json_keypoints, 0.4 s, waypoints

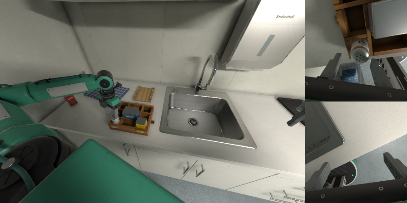R 612 -388 217, 0 0 -100, 0 -100 0, 110. L 346 428 114, -14 2 -99, -6 -100 -1, 60. Base. Camera 128 41 558, 64 36 -68, 49 -87 0
{"right": {"points": [611.9, -388.2, 336.6, 611.7, -323.1, 216.6, 611.6, -453.1, 216.5]}, "left": {"points": [362.5, 426.7, 232.8, 343.4, 388.6, 113.7, 348.2, 468.4, 114.2]}, "base": [0.0, 0.0, 0.000]}

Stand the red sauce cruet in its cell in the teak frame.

{"right": {"points": [611.3, -387.9, 337.1, 611.0, -322.8, 217.2, 610.9, -452.8, 217.0]}, "left": {"points": [348.6, 512.0, 269.2, 355.8, 462.3, 148.9, 329.8, 560.9, 149.9]}, "base": [0.0, -0.1, -0.001]}
